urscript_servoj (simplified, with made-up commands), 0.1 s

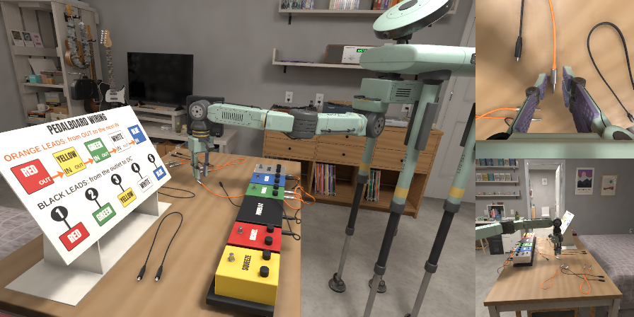R joints -31 93 89 51 -92 -93 40, 901 66 813, 0 0 -100, 86 50 0, 26. Torso joints 600. Base. Camera 850 1036 1216, -9 -94 -33, -100 8 5
servoj([-0.5476, 1.6267, 1.5481, 0.8949, -1.6033, -1.6210, 0.6959])
rq_move(199)
set_torso([0.600])
set_base([0.000, 0.000, 0.0000])

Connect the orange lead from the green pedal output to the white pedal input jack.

servoj([-0.5604, 1.5900, 1.5535, 0.9181, -1.5806, -1.5924, 0.7181])
rq_move(200)
set_base([0.000, 0.000, -0.0001])
